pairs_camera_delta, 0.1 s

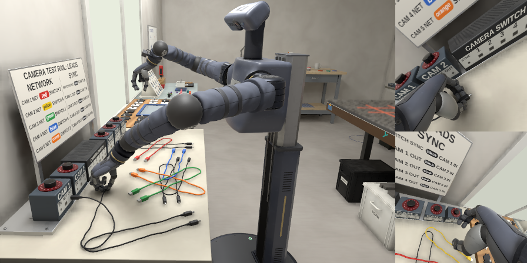R -285 -218 1447, -5 97 25, -90 -15 41, 33, tips 15 22 125, 24 71 125, 6 71 125, -10 40 66, -21 39 60. L -337 207 1061, -2 93 38, 100 0 6, 6, tips 16 -39 122, 23 -60 124, 6 -60 124, -10 -41 62, -21 -40 56. Base. Camera 544, 1 -95 -31

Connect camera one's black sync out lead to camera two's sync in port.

R: position x=+0 y=+0 z=+0 thumb thumb_x=+0 thumb_y=+0 thumb_z=+0 index index_x=+0 index_y=-1 index_z=+0 middle middle_x=+0 middle_y=+0 middle_z=+0 ring ring_x=+0 ring_y=+0 ring_z=+1 little little_x=+0 little_y=+0 little_z=+0 | L: position x=+0 y=-20 z=-6 rotation rx=+0.0 ry=-1.4 rz=-0.5 grip=-6 thumb thumb_x=+4 thumb_y=-29 thumb_z=-15 index index_x=-2 index_y=+16 index_z=-6 middle middle_x=-1 middle_y=+15 middle_z=-7 ring ring_x=+0 ring_y=+0 ring_z=-2 little little_x=+1 little_y=+0 little_z=-2 | base forward=+0 left=+0 turn_left=+0.0
